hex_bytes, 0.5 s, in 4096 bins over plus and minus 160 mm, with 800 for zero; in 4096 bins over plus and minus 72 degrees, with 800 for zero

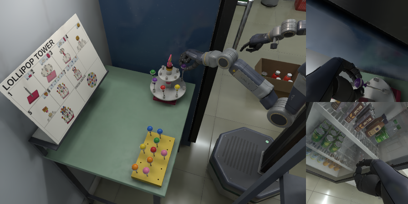R 581 797 1022, 11 98 17, -85 0 53, 0, tips 33 78 95, 29 110 122, 6 40 64, -10 37 59, -22 38 55. L 144 698 789, -53 84 7, 42 34 -84, 17, tips 15 -31 124, 24 -64 125, 7 -63 125, -10 -43 56, -22 -42 51. Base. Camera 1652, -1 78 63, 100 1 0

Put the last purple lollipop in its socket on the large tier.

800800800800800800FFF80080080080080080080080080080080080080080080082280F88C800800800FA1800800800800800800800800800800800800800800800800800800
